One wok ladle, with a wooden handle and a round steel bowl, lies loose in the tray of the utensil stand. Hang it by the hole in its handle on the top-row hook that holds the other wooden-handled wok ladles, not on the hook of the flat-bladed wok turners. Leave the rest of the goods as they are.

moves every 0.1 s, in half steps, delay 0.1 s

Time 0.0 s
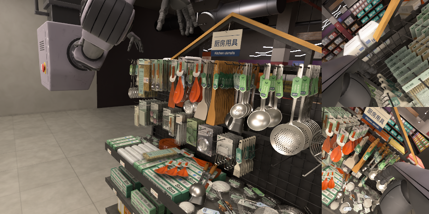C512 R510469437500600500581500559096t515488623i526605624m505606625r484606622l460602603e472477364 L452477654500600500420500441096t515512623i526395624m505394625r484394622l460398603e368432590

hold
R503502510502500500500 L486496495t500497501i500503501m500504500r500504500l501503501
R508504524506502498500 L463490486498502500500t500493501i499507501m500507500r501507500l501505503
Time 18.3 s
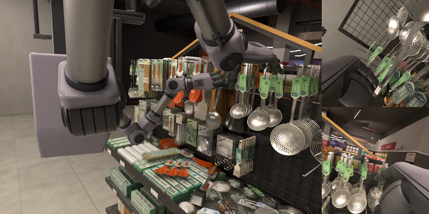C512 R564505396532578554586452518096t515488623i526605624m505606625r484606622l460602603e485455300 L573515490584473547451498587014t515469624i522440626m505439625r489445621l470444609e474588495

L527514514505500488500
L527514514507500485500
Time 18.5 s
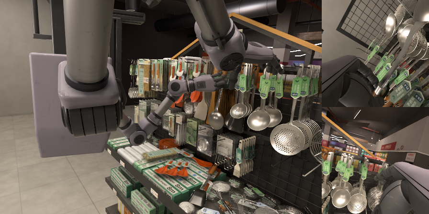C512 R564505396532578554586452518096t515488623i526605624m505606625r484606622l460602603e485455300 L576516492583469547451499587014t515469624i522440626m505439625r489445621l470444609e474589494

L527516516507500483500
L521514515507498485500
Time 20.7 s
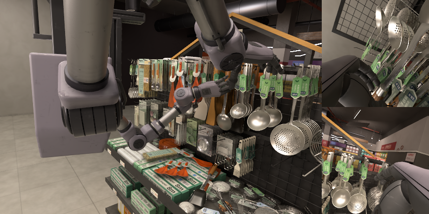C512 R564505396532578554586452518096t515488623i526605624m505606625r484606622l460602603e485455300 L582520495578456545450500587029t515475624i522431625m505431625r487431622l467430609e475592487

hold
hold
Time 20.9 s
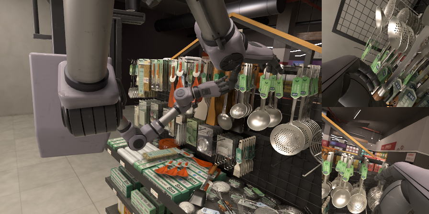C512 R564505396532578554586452518096t515488623i526605624m505606625r484606622l460602603e485455300 L581520495578456545450500587029t515475624i522431625m505431625r487431622l467430609e474592487

L498500500
hold
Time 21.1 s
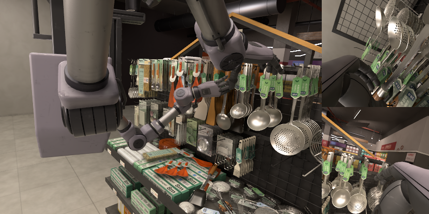C512 R564505396532578554586452518096t515488623i526605624m505606625r484606622l460602603e485455300 L581520495578456545450500587029t515475624i522431625m505431625r487431622l467430609e474592487

L498500502
hold
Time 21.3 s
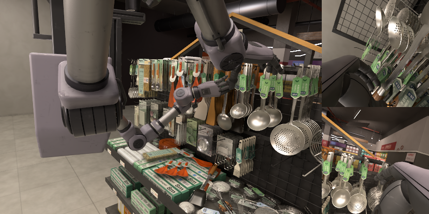C512 R564505396532578554586452518096t515488623i526605624m505606625r484606622l460602603e485455300 L581520495578456545450500587029t515475624i522431625m505431625r487431622l467430609e474592487

hold
hold
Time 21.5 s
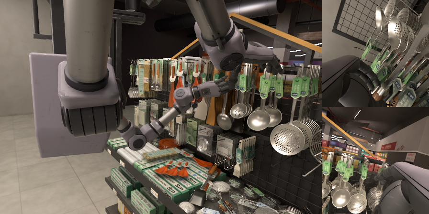C512 R564505396532578554586452518096t515488623i526605624m505606625r484606622l460602603e485455300 L581520496578456545450500587029t515475624i522431625m505431625r487431622l467430609e474592487

L500500502
L498500500
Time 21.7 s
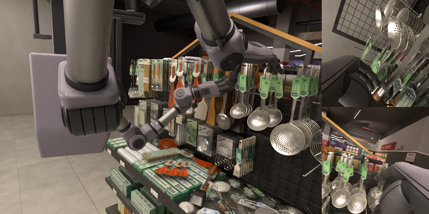C512 R564505396532578554586452518096t515488623i526605624m505606625r484606622l460602603e485455300 L581520496578456545450500587029t515475624i522431625m505431625r487431622l467430609e474592487

L494500498
L485502491
